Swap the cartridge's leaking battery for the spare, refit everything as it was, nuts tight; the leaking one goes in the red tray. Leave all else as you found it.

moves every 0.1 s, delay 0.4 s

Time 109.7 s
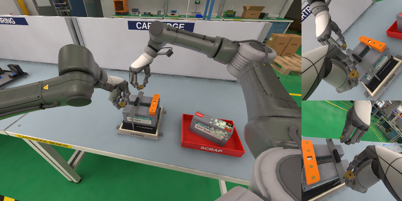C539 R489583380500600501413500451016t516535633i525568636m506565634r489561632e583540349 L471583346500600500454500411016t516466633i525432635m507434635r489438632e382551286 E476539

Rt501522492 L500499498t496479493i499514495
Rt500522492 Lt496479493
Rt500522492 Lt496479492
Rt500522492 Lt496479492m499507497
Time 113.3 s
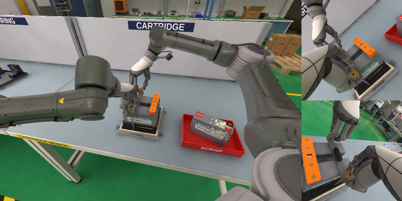C539 R489587379500600500413500451015t516535634i526568636m506565635r489561632e583542349 L481587340500600500465500406016t516466633i526433635m506435635r489438632e388553290 E476539

R500500499t499521493 Lt495480493
R500502499t499521492m500495498 L500501499t495480493
R500504499500501500500t499522492 L500504499500502500500t495480493
R500504499500507500500t499522492e503499499 L500504499500508500500t495480493
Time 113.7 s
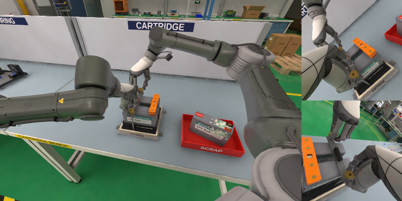C539 R489587379500600500413500451016t516535634i526568636m506565634r489561632e583542349 L481587340500600500465500406016t516466633i526433635m506435635r489438632e388553289 E476539

R500502499500515500500t499521492e511495495 L499503499500515500500t495480493
R500500498500519500500t499521493 L499500499500519500500t495479493
R501500498500520500500t499521493 L499500499500519500500t495479493
R501500499500520500500t499521493i497482494 L499500499500520500500t495480493
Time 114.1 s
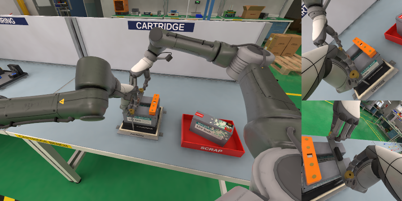C539 R489588379500600500412500452016t516535634i526568636m506565634r489561632e583543349 L481588340500600500464500407016t516466633i526433635m506435635r489438632e387553289 E476539

R501500499501520500500t499521493 L499500499500520500500t495479493
R501500499501520499500t499521493 L499500499500520500500t495480493
R500500498501520499500t498521492 L499500499500519499500t495480493
R500500499500520500500t498521492i497482493 L499500499500520499500t495480492m501506497
